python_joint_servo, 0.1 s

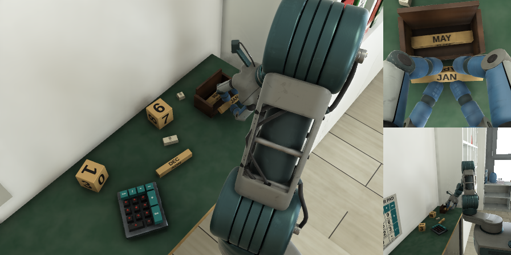R joints 22 56 17 128 -29 20 83, 440 -371 50, 49 -10 -87, -74 -57 -35, 21, tips 0 -21 157, 24 0 157, 0 19 157, -21 0 157. Torso joints 489. Camera 145 165 765, 37 -45 -81, -79 -61 -3
arm.servo_j([0.375, 0.982, 0.289, 2.231, -0.506, 0.351, 1.441])
arm.gripper.move(0.021)
arm.move_thumb(0.000, -0.021, 0.157)
arm.move_index(0.024, 0.000, 0.157)
arm.move_middle(0.000, 0.019, 0.157)
arm.move_ring(-0.021, 0.000, 0.157)
torso.move(0.489)

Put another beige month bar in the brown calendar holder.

arm.servo_j([0.353, 0.984, 0.293, 2.242, -0.485, 0.310, 1.472])
arm.gripper.move(0.007)
arm.move_thumb(0.000, -0.013, 0.153)
arm.move_index(0.012, 0.000, 0.152)
arm.move_middle(0.000, 0.006, 0.151)
arm.move_ring(-0.008, 0.000, 0.151)
